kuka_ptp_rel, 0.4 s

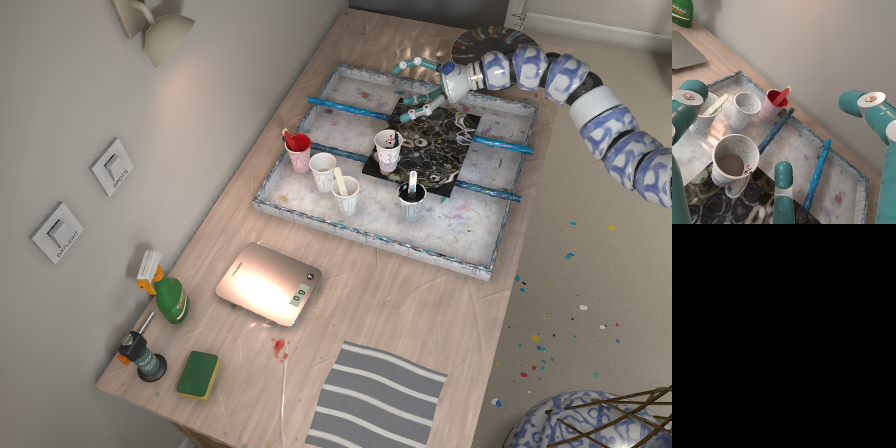R joints 43 4 -1 24 60 -24 28, 784 -416 296, 89 32 -31, 34 -94 0, 102, tips 0 -75 147, 50 29 147, -38 21 147. Torso joints 784. Camera 507 537 1164, 27 -52 -81, -92 -38 -6

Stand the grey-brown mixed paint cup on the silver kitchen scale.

PTP_REL {A1 -0.06, A2 0.01, A3 0.04, A4 0.07, A5 -0.03, A6 -0.03, A7 0.31}
SET_torso({t1 -38.9})
